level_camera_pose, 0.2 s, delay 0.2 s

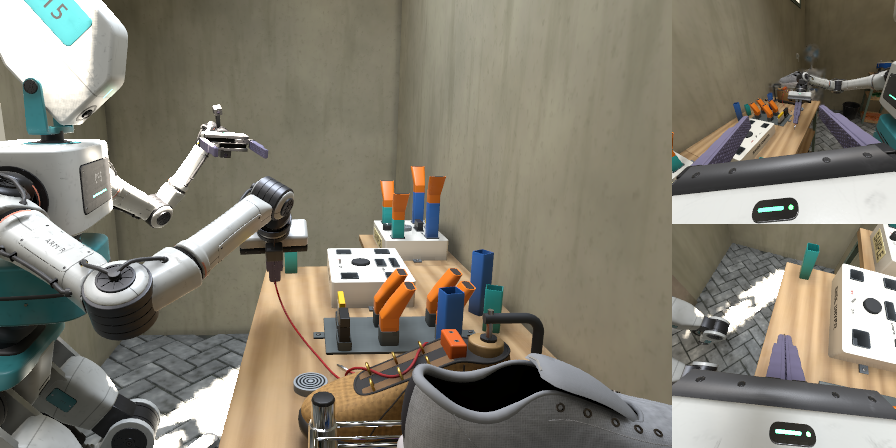R -129 342 1012, -7 76 65, 99 -2 14, 0. L -257 108 1340, 49 15 -86, -86 -7 -50, 128. Base. Camera 431, 0 22 98, 100 -1 0
R468585503493576565599498514000 L436527585549515414414493450128 B500500500

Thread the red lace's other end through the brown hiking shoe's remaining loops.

R457567492509574566599497490000
